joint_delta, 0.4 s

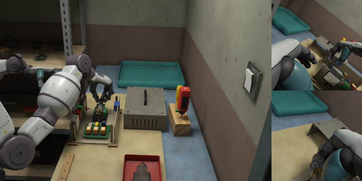R joints 21 21 -22 120 9 -86 36, 593 -126 899, 1 9 -100, 100 -7 0, 13, tips 19 39 152, 33 69 153, 9 75 155. L joints -11 32 -14 130 54 -31 43, 417 45 936, 7 -92 -39, -100 -7 0, 105, tips 21 5 153, 30 -121 155, 6 -121 154. Torso joints 553. Base. Camera 76 -1203 1549, 50 74 -45, 84 -55 3

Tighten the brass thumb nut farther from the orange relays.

R497429490495323397652487t506534487i498488495m498477489 L499499500501499500500500t500500500m500500500 B500500500
